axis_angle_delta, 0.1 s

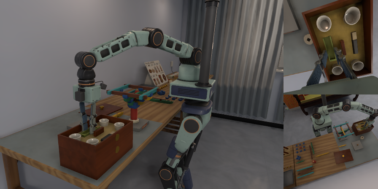R 295 634 923, 0 0 -100, -100 1 0, 29. Base. Camera -232 1230 1273, 42 -87 -25, -90 -44 3

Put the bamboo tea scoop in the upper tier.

position: 0.0 0.0 -0.1; gripper: 3.9
base: 0.0 0.0 0.0
